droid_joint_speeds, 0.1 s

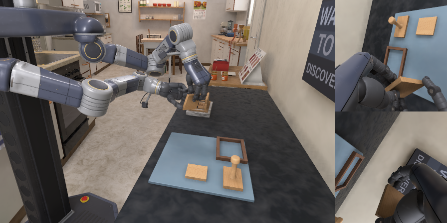R joints -43 70 -81 50 -8 -82 7, 496 271 171, 86 -47 -22, 46 88 -9, 70, tips 16 4 125, 24 89 125, 7 89 125, -10 43 56, -22 42 51. L joints 48 75 -59 94 61 -98 -1, 523 264 212, -10 30 -95, -86 45 24, 5, tips 14 -35 125, 24 -54 126, 6 -56 125, -10 -40 59, -21 -39 54. Torso joints 489. Camera 751 -496 477, -38 84 -39, 91 42 2

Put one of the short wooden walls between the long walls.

[-0.35, -0.15, 0.17, -0.31, 0.00, -0.12, 0.47, 0.19, -0.009, 0.008, 0.000, 0.000, 0.000, 0.000, 0.000, 0.000, 0.000, 0.000, -0.010, 0.010, -0.010, 0.000, 0.000, -0.13, 0.22, 0.11, -0.18, 0.14, -0.10, -0.18, 1.00, 0.011, 0.002, -0.002, 0.000, 0.000, 0.000, 0.000, 0.000, 0.000, 0.000, 0.000, 0.000, -0.004, -0.011, -0.011, 0.000]
